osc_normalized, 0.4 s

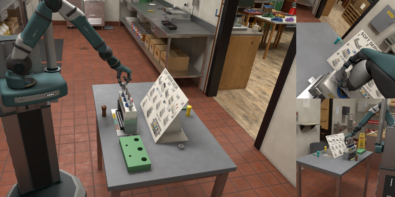R 128 538 1054, 0 2 -100, 15 99 2, 13, tips 10 25 125, 21 62 126, 6 43 73. Base. Camera 1329 -102 1714, -72 49 -49, 53 84 7

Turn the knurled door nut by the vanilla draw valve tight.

[0.000, 0.000, 0.000, 0.000, 0.000, 0.000, 0.67, -0.001, -0.100, 0.016, -0.024, 0.093, 0.024, 0.000, 0.000, 0.000, 0.000, 0.000, 0.000]
